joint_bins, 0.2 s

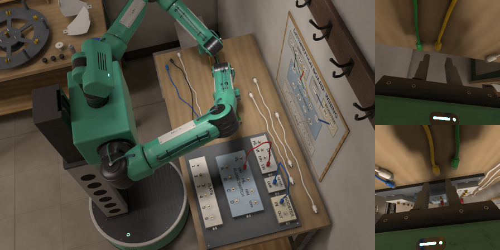R joints 101 -6 -119 79 100 -104 -11, 552 -3 43, 0 -66 -75, 100 0 0, 32. L joints 108 47 -129 108 72 -97 -32, 554 417 41, 1 66 -75, -100 2 0, 32. Torso joints 606. Base. Camera 291 -853 1542, 4 50 -87, 97 -23 -9

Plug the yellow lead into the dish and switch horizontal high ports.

122 130 126 128 124 132 130 56 122 128 127 124 124 131 132 56 128 128 128 128
